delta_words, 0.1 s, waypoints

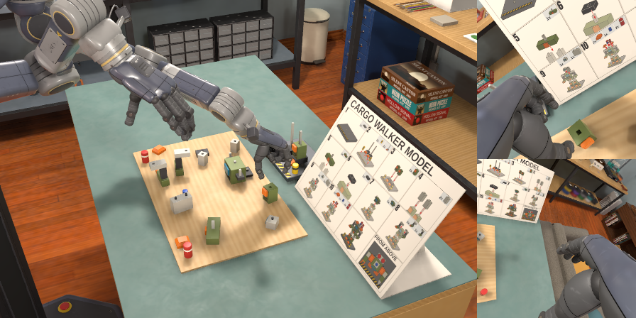R -150 503 809, 0 100 0, 97 0 -25, 96, tips 15 -12 123, 21 106 124, 4 106 125, -13 107 122, -28 104 102. L 87 827 1087, 4 99 -12, -94 0 -35, 34, tips 15 -13 124, 15 -80 125, 7 -44 74, -10 -40 66, -21 -40 59. Base. Camera 914, 0 59 81, 100 1 0

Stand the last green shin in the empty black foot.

R right 1 tipaway 0 L left 10 down 8 near 14 tipnear 5 ccw 9 tipright 3 open 1t500501500i500501500m500500500r500499499l499500500 B500500500
